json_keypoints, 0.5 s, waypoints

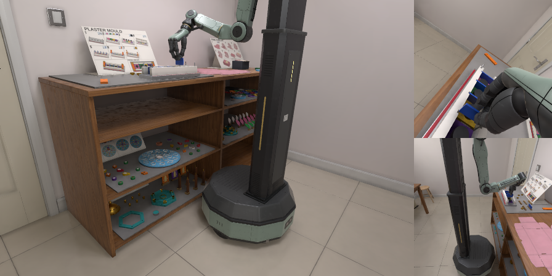R 435 189 998, -4 5 -100, 5 100 5, 0, tips 20 45 149, 31 63 150, 8 64 150, -13 52 67. Base. Camera -679 1173 1045, 62 -70 -35, -74 -67 2
{"arm": {"points": [439.4, 183.6, 1117.9, 434.2, 179.3, 997.7, 435.3, 199.3, 998.6], "thumb": [19.5, 44.8, 148.8], "index": [30.8, 63.1, 150.4], "middle": [7.7, 63.7, 150.0], "ring": [-13.4, 51.9, 67.1]}, "base": [0.0, 0.0, 0.000]}

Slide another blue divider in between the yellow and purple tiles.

{"arm": {"points": [442.8, 182.8, 1111.4, 434.0, 179.6, 991.4, 435.0, 199.6, 992.4], "thumb": [20.8, 54.7, 145.9], "index": [29.9, 56.9, 148.1], "middle": [7.3, 58.9, 147.8], "ring": [-13.4, 51.2, 67.7]}}
